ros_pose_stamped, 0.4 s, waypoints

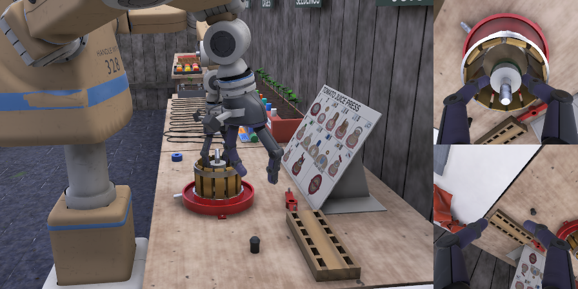R 375 -321 256, 21 2 -98, -59 80 -11, 56, tips 0 -37 146, 0 36 146. L 340 101 117, 0 0 -100, 71 71 0, 48, tips 0 33 146, 0 -32 146. Base. Camera 252 -998 533, 7 95 -31, 100 -9 -2
right_pose: {position: {x: 0.3751, y: -0.3212, z: 0.2558}, orientation: {x: -0.318, y: 0.942, z: -0.023, w: 0.102}}
right_gripper: {position: 0.0562}
right_thumb: {thumb_x: 0.0000, thumb_y: -0.0366, thumb_z: 0.1458}
right_index: {index_x: 0.0000, index_y: 0.0362, index_z: 0.1464}
left_pose: {position: {x: 0.3397, y: 0.1009, z: 0.1172}, orientation: {x: -0.383, y: -0.924, z: 0.000, w: 0.001}}
left_gripper: {position: 0.0483}
left_thumb: {thumb_x: 0.0000, thumb_y: 0.0327, thumb_z: 0.1455}
left_index: {index_x: 0.0000, index_y: -0.0323, index_z: 0.1463}
base: {forward: 0.0000, left: 0.0000, turn_left: 0.000}

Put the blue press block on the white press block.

right_gripper: {position: 0.0567}
left_pose: {position: {x: 0.3382, y: 0.1043, z: 0.1412}, orientation: {x: -0.375, y: -0.927, z: 0.000, w: 0.002}}
left_gripper: {position: 0.0522}
left_thumb: {thumb_x: 0.0000, thumb_y: 0.0340, thumb_z: 0.1455}
left_index: {index_x: 0.0000, index_y: -0.0335, index_z: 0.1463}
